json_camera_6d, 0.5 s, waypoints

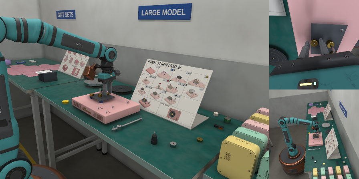R -158 17 1176, -3 95 31, -49 25 -83, 33. Base. Camera 460, 3 -95 -30
{"arm": {"position": [-0.158, 0.017, 1.176], "rotation": [0.870, 0.178, -0.459, -0.491, 0.252, -0.834], "gripper": 0.033}, "base": [0.000, 0.000, 0.000]}

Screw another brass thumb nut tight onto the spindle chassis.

{"arm": {"position": [-0.158, 0.017, 1.176], "rotation": [0.879, 0.172, -0.445, -0.476, 0.255, -0.842], "gripper": 0.000}, "base": [0.000, 0.000, 0.000]}
